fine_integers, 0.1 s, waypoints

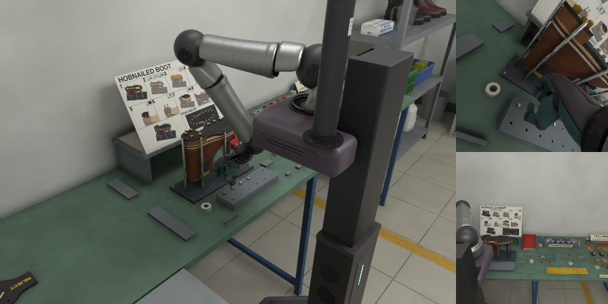R 366 34 75, 4 0 -100, 100 -3 4, 8, tips 18 30 106, 18 64 108, 6 43 74, -10 40 66, -21 39 60. Base. Camera -424 847 846, 60 -63 -49, -73 -69 0
36618,3362,7501,22328,21740,402,827,1756,3045,10611,1772,6408,10775,608,4336,7380,-964,4016,6590,-2135,3894,5965,0,0,0

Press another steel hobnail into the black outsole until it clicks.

36441,4302,5249,22014,22061,344,874,1758,3041,10604,1829,6291,10790,650,4322,7380,-969,3932,6531,-2090,3949,5894,-15,-32,-1
